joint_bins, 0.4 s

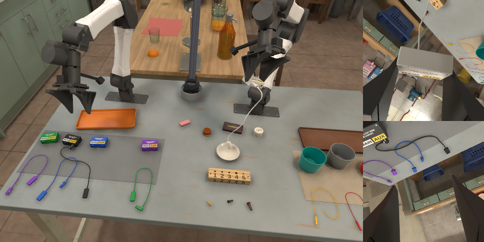R joints -19 -20 118 44 74 -2, 351 -353 161, 64 6 -76, 13 97 19, 73. L joints 30 -37 101 75 113 59, 249 228 280, 73 3 -68, -43 79 -43, 59. Camera 975 104 755, -72 -11 -69, -15 99 0

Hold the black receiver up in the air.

92 125 177 89 127 75 248 107 139 170 124 146 163 167
